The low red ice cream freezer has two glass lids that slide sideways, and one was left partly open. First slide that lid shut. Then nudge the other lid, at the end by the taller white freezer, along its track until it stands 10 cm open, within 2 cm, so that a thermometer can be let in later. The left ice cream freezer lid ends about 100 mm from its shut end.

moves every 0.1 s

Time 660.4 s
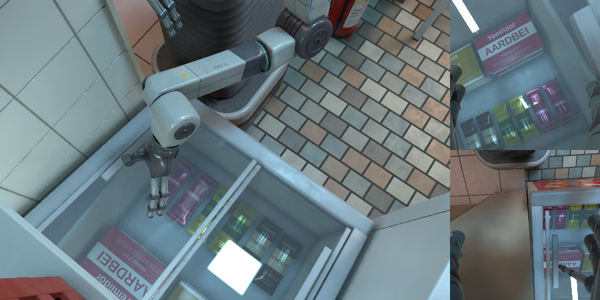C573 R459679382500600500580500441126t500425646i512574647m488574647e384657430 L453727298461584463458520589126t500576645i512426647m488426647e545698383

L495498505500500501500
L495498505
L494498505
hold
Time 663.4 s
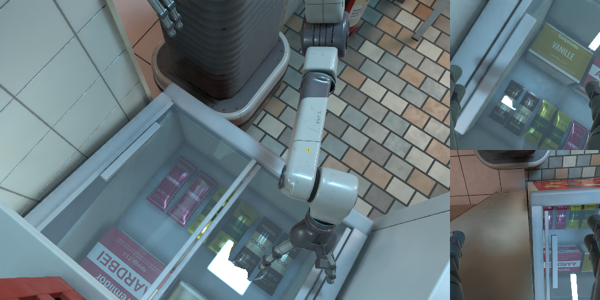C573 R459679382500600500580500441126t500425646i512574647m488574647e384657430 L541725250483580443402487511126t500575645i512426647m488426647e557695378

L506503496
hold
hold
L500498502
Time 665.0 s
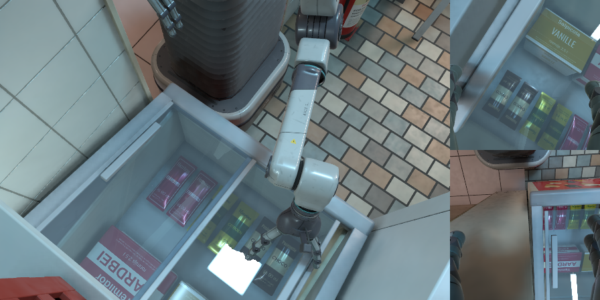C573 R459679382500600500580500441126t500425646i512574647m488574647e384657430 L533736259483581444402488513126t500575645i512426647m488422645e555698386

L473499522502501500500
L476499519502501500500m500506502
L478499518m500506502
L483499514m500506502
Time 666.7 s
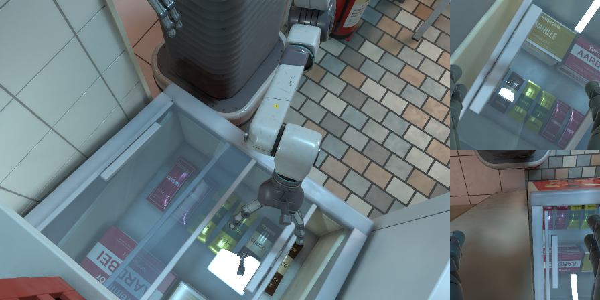C573 R459679382500600500580500441126t500425646i512574647m488574647e384657430 L524719273482582445402488514126t500575645i512426647m488427647e551700394

L502472535
L502473537
L503473537
L502475535
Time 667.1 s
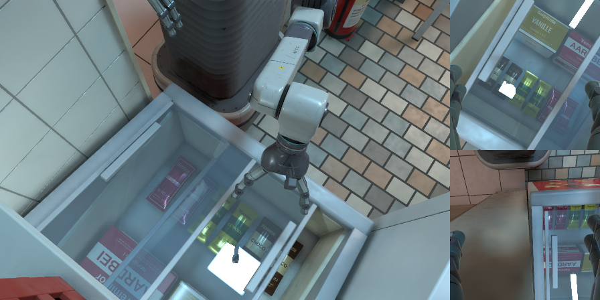C573 R459679382500600500580500441126t500425646i512574647m488574647e384657430 L525708288482582445402488514126t500575645i512426647m488427647e554701404

L501479530
L501484523
L501488515e504500505
L501494508
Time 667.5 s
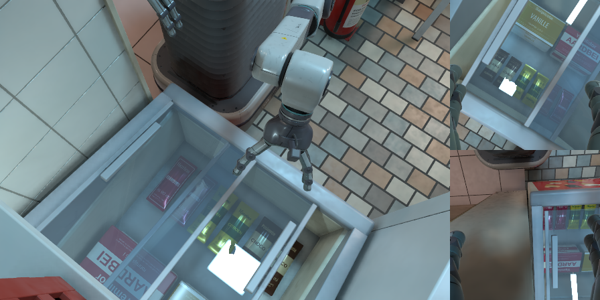C573 R459679382500600500580500441126t500425646i512574647m488574647e384657430 L525701298482582445402488514126t500575645i512426647m488427647e555701410

L500497503
hold
hold
hold
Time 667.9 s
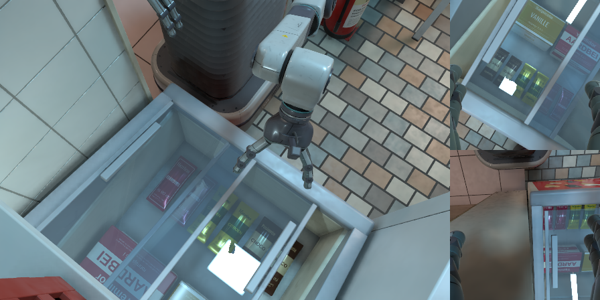C573 R459679382500600500580500441126t500425646i512574647m488574647e384657430 L525701298482582445402488514126t500575645i512426647m488427647e555701410

hold
hold
hold
hold
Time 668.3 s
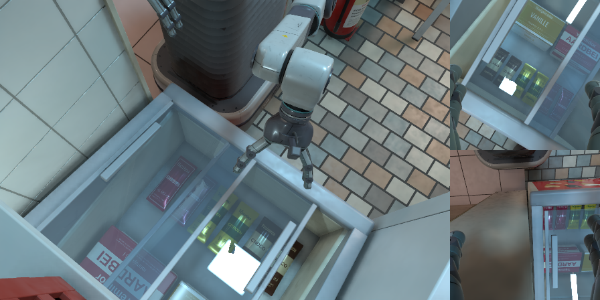C573 R459679382500600500580500441126t500425646i512574647m488574647e384657430 L525701298482582445402488514126t500575645i512426647m488427647e555701410

hold
hold
hold
hold
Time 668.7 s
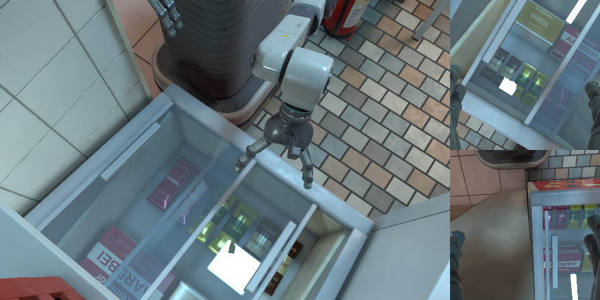C573 R459679382500600500580500441126t500425646i512574647m488574647e384657430 L525701298482582445402488514126t500575645i512426647m488427647e555701410

done
